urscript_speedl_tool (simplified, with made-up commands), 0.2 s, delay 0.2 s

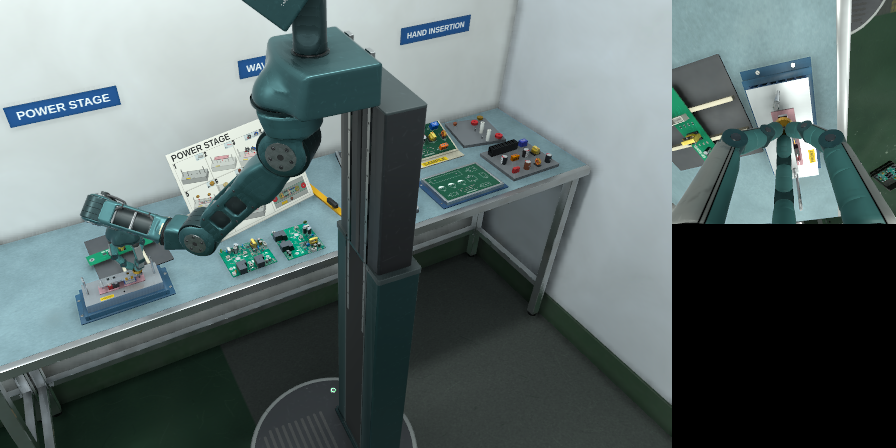R -547 1047 1146, 0 100 -1, -25 -1 -97, 5, tips 0 -11 153, 10 5 153, -9 5 152. Base. Camera 1145, 0 62 78, 100 1 0

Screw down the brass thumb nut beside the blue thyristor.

speedl(in_tool([0.003, -0.002, 0.013, -0.02, 0.02, -2.25]), a=5)
rq_move(248)
set_thumb([0.000, 0.000, 0.000])
set_index([0.000, 0.000, 0.000])
set_middle([0.000, 0.000, 0.000])
set_base([0.000, 0.000, 0.00])
